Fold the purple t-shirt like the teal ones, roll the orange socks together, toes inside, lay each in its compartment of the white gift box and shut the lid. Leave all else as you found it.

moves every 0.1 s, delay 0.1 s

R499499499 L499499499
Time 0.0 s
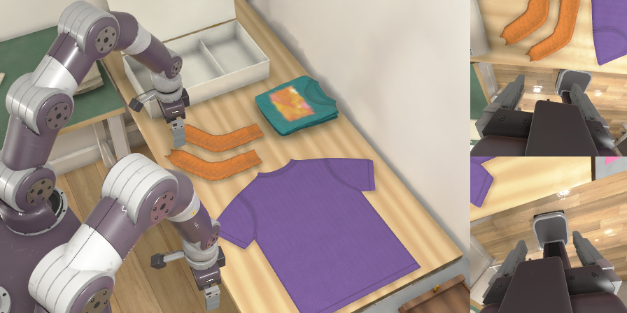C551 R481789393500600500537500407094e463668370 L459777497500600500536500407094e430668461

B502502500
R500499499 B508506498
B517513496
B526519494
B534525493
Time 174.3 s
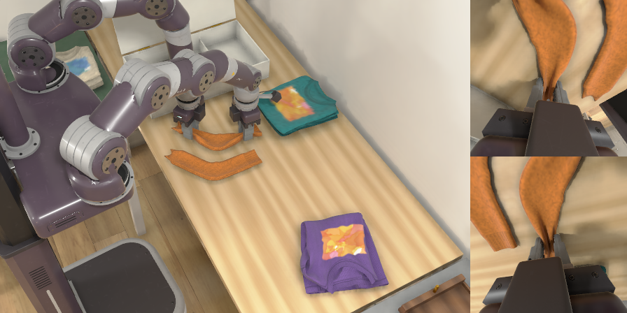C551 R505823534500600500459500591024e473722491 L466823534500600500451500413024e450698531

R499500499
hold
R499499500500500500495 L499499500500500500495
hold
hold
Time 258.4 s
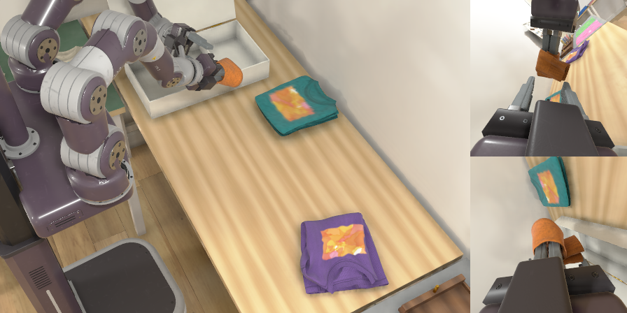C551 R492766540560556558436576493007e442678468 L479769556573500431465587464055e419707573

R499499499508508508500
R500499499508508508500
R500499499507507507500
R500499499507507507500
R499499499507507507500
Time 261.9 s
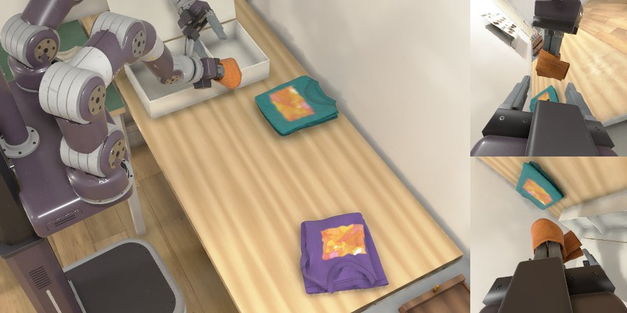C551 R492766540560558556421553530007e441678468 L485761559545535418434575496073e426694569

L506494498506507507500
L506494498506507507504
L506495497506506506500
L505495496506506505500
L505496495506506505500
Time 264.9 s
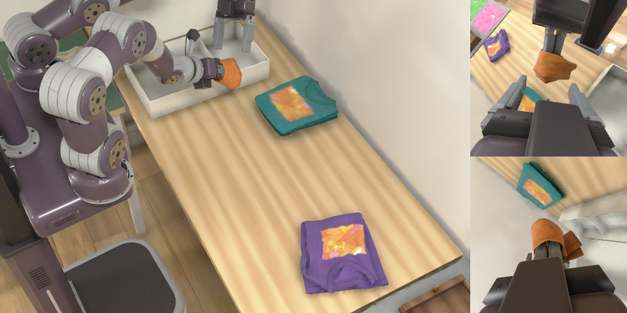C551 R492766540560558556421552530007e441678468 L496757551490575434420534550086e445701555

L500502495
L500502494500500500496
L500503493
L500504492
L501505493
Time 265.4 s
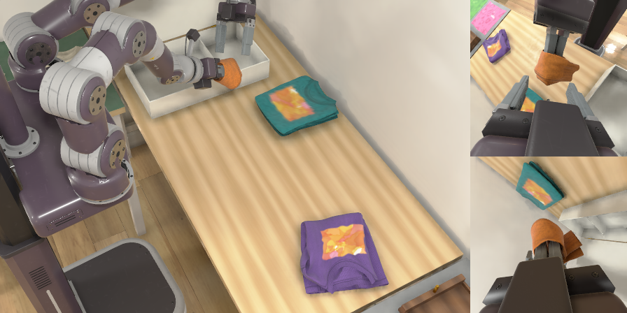C551 R492766540560558556421552530007e441678468 L497759549490575434420534550078e445701554

L501505493
L500504494
L499504494500500500497
L499504494
L499504494
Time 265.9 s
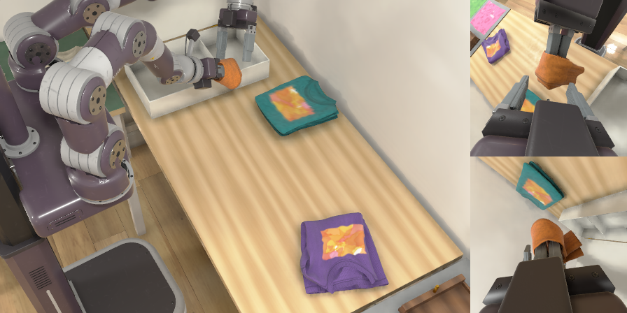C551 R492766540560558556421552530007e441678468 L498762546490574434420533550075e446701552

L499505494
L498505494
L498505494
L498504494
L498504494
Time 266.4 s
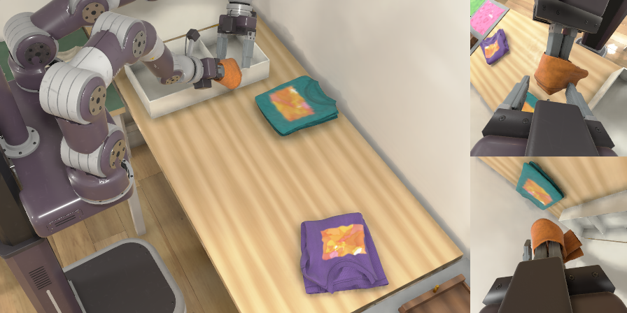C551 R492766540560558556421552530007e441678468 L497765543490574434420533550075e446700551

L498504494
L498505495
L498504495
L498504495
L498504494501500500497
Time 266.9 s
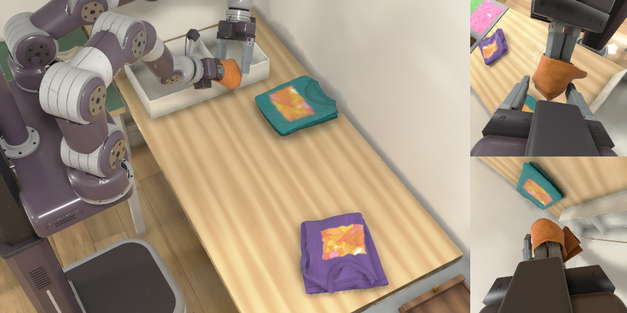C551 R492766540559558556421552530007e441678468 L497768541490574434420533550075e446699550

L498504494
L498504495500500499497
L498505495
L498505495500500500497
L499504495
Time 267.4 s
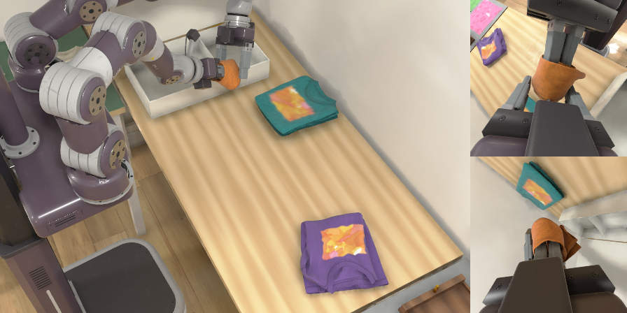C551 R492766540560558556421552530007e441678468 L496770539490575434421534550069e446699549

L499503495
L499502496
L498501498
hold
L499500499
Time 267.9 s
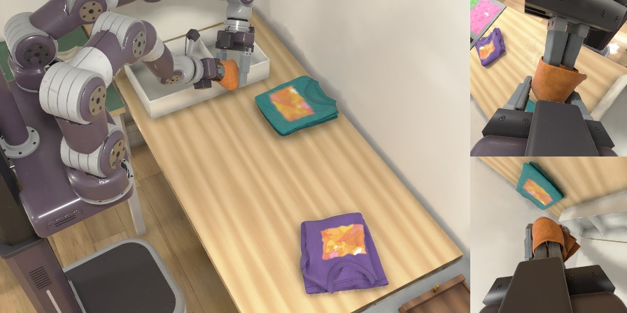C551 R492766540560558556421552530007e441678468 L496772537490575434420533551066e446699548

hold
hold
hold
L499499499500500500496
hold
hold
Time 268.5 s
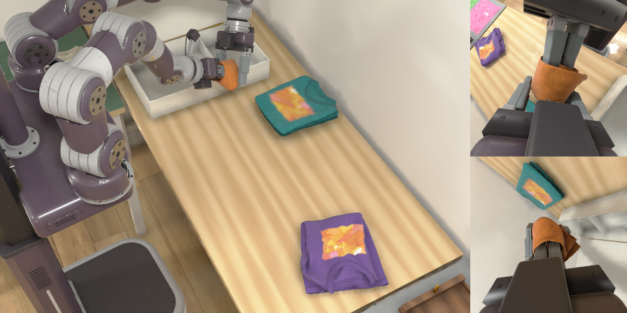C551 R492766540560558556421552530007e441678468 L496773537490575434420533551064e446699548

hold
L499499499500500500496
hold
L499499499500500500496
hold
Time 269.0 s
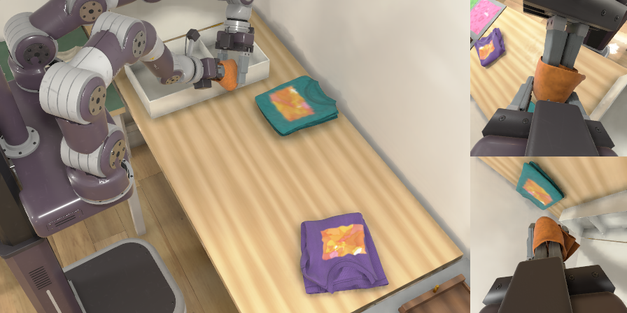C551 R492766540560558556421552531007e441678468 L496773537490575434420533551058e446699548

L499499498500500500496
hold
L499499498500500500497
hold
L499499499500500500497
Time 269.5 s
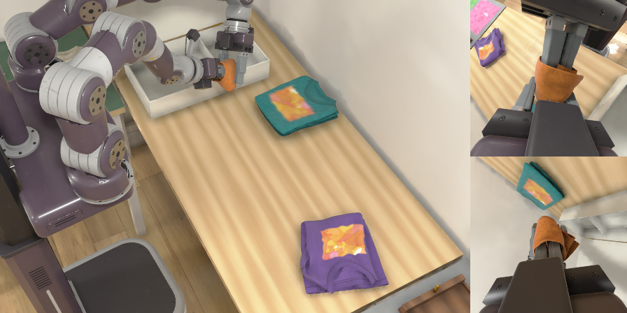C551 R492765540560557556421553531007e441678468 L495773537489575434421533551048e446699548

hold
R499500500
L500499498501499500496
hold
hold
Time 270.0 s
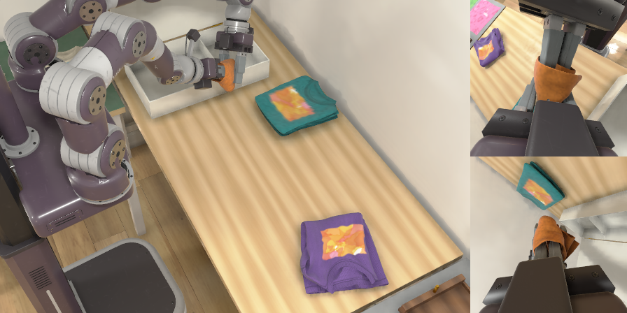C551 R492766540560557556421553531007e441678468 L495773537490575434421533551042e446699548

hold
L500499498500500500496
hold
R498500501500499500500
hold
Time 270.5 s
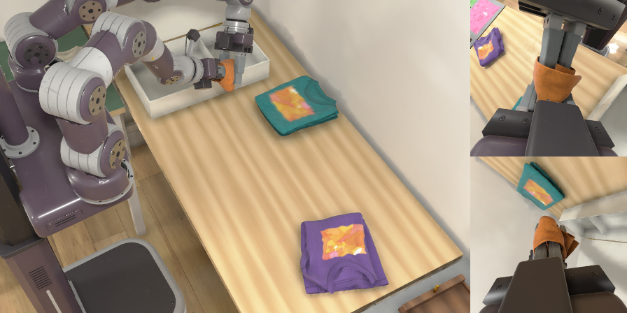C551 R492766539560557556421553531007e441678468 L495773537490575435421533551039e446699548

L499498498500500500494
hold
L500498497
L500498497500499500500
L500498497500499500495
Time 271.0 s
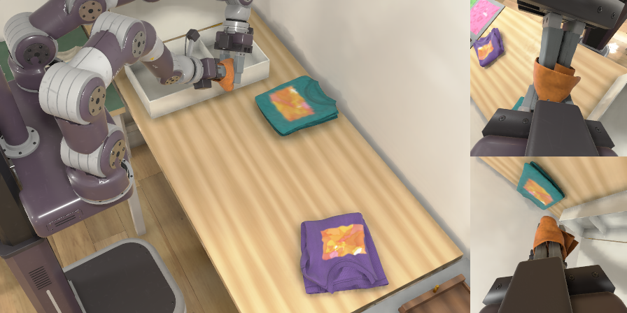C551 R492765539560557556421553531007e441678467 L495773537490575435421534551035e446699548

R499500501
hold
hold
R499501501 L500499497500500500495
hold
hold
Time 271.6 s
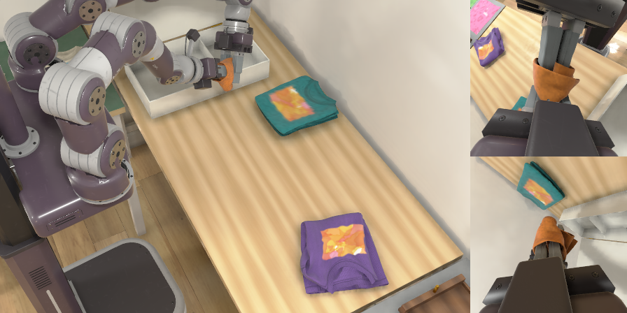C551 R492765539560557556421553531007e441678467 L495773537490575434421534551027e446699548

hold
L499498497500499500495
hold
hold
hold
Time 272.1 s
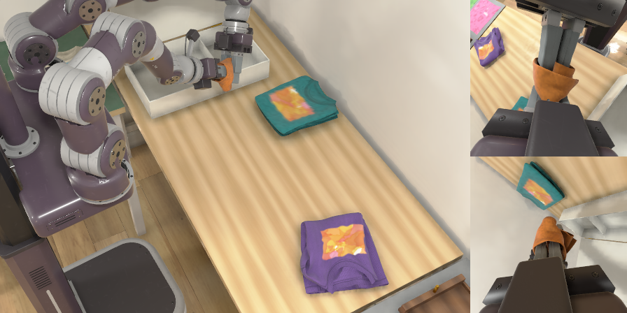C551 R492765539560557556421553530007e441678467 L495774537490575434421534551023e446699548

L499498496500500501494
hold
hold
hold
L499498497500499500490
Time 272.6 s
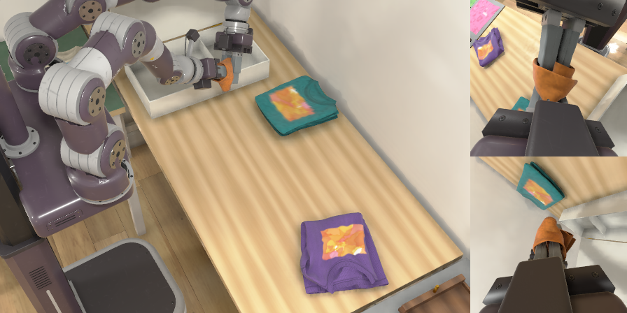C551 R492765539560557556421553530007e441677467 L495774537490575435421533551019e446699548

L499498497500499500490
L499498497500500500493
L499497496500500500493
L499497496500500501494
L499498496500500501494
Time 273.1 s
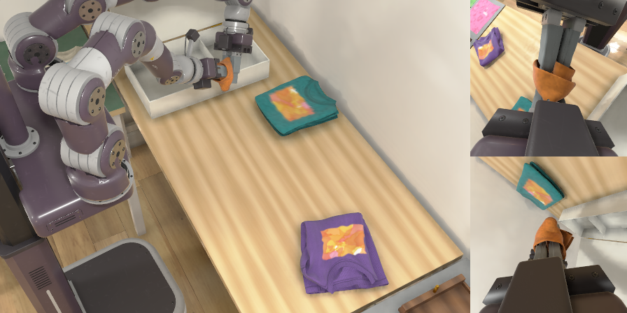C551 R492765539560558556421553530007e441678467 L495774537490575435421534551012e446698548

L499498497500500500494
hold
hold
hold
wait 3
R500500501500500500510
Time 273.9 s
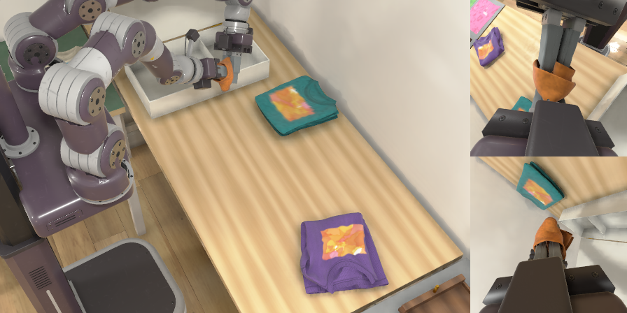C551 R492765539560557556421553530007e441678467 L495774537490575435421534551012e446698548

R499500500500500500506
hold
R499500500
R498500500
R498500500
R498499500
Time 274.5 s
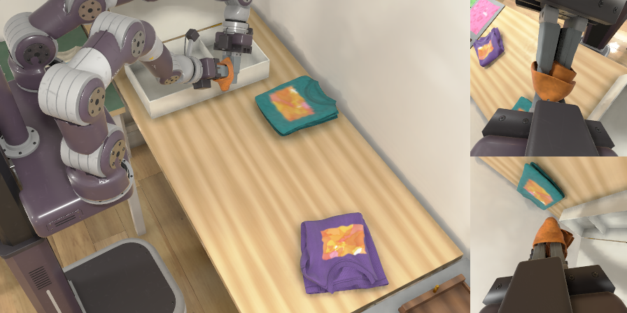C551 R492765539560557556421553531012e441677467 L495774537490575435421534551012e446698548

R498499499
R497498499
R497498499
R497497498
R497497497
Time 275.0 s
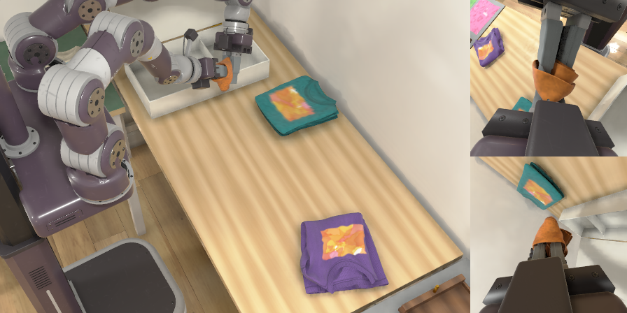C551 R491764539560558556421553531013e441677466 L495774537490575435421534551012e446698548

R497498497
R497498498
R497497498
R496496497
R496496497
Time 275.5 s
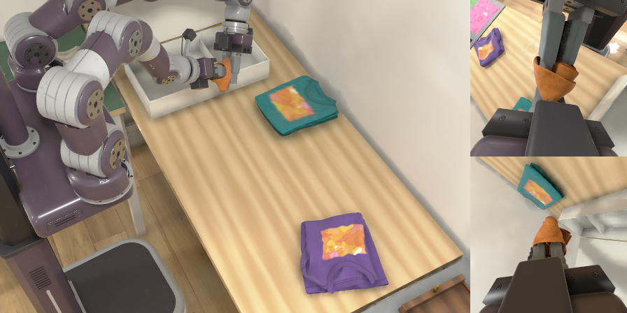C551 R490764538560558556421553530013e440676465 L495773537490575435421534551012e446698548

R497497497
R498497497
R498497497
R498498498
hold
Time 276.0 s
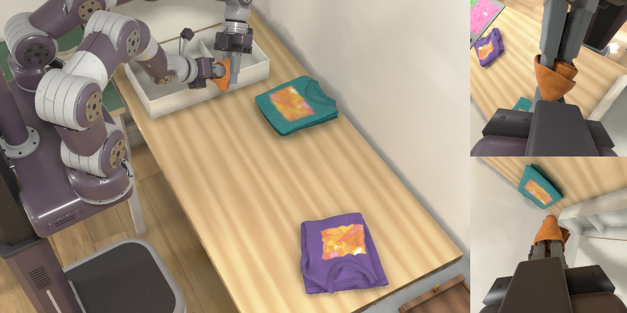C551 R489762536559558556421553530013e439674464 L495773537490575435421534551012e446698548

hold
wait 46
R499498499
R498498498
R497497497
R497496497
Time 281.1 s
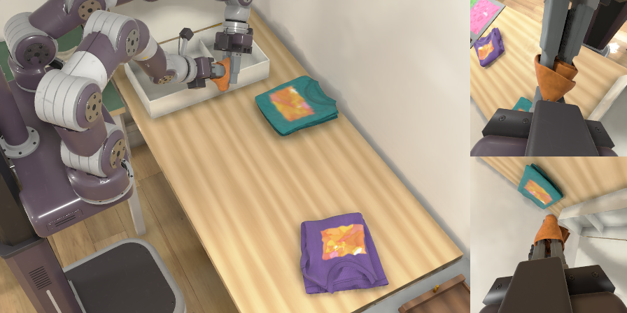C551 R488762536559558556421553530013e439674464 L495773537490575435421534551012e446698548

R497495497
R496495497
R496495496
R495495496
R495495496
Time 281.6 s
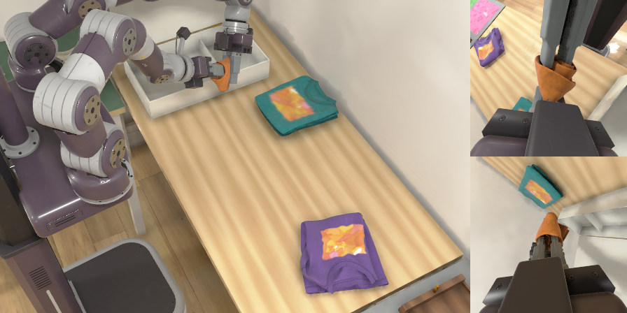C551 R487760535560558556421553530013e438672462 L495773537490575435421534551012e446698548

R495496495
R496497495
R496498495
R496499494
R496499493
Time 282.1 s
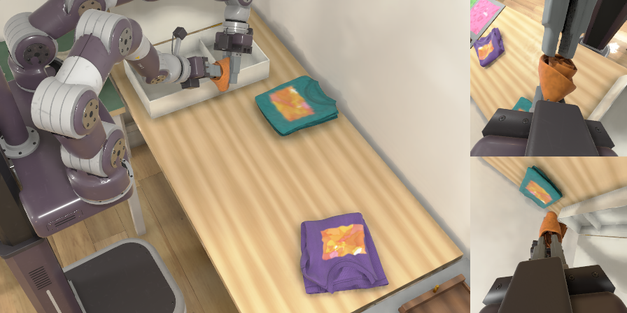C551 R485759532559558556421553530013e437671460 L495773537490575435421534551012e446698548

R496500492
R496500490
R496500488
R496501488
R496501488
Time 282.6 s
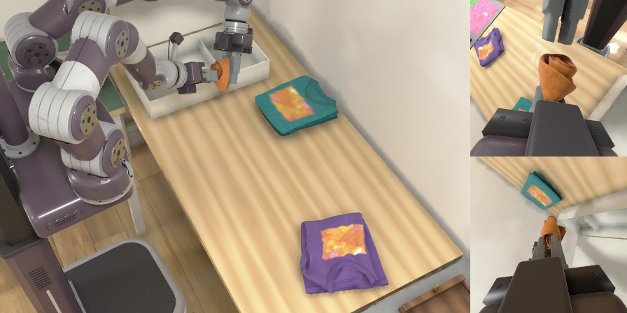C551 R483759527559557556421553530013e436669457 L495773537490575435421534551012e446698548

R497501489
R497501490
R497501491
R498500493
R499499495
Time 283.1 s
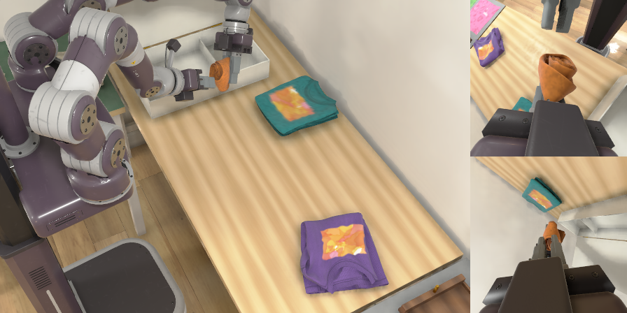C551 R482760523559558556420553530013e436667457 L495773537490575435421534551012e446698548

hold
hold
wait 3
R499500500
hold
hold
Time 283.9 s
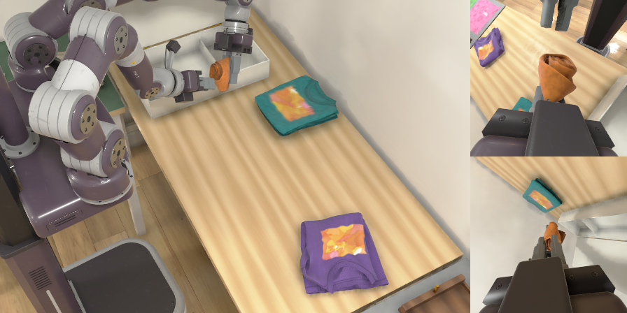C551 R481760522560558556421553530013e436667457 L495773537490575435421534551012e446698548

hold
R500499499499499499500e502498504 L499499500500499500500e500502500
R501499498498498499500e504497504 L499499501e499501501
R503500497496497498500e505496505 L500499503501498500500e500502501
R505501496495495497503 L500500505502496500500
R507501496493494496500 L499500507503495500500
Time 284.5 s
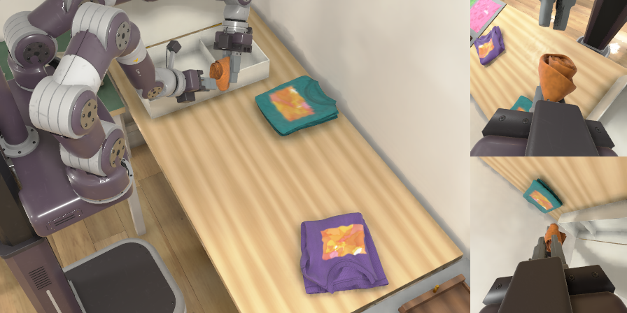C551 R483760521558559556421556524016e437665459 L495774538492576435419533548012e445698548

R508501495492492496500 L499500509503495499500
R509501494490491496500 L499500511503494499500
R511502493489490495503 L500501512504493499500
R512502493488489494500 L500500513504492499500
R512502492488489494500 L500500514504491500500
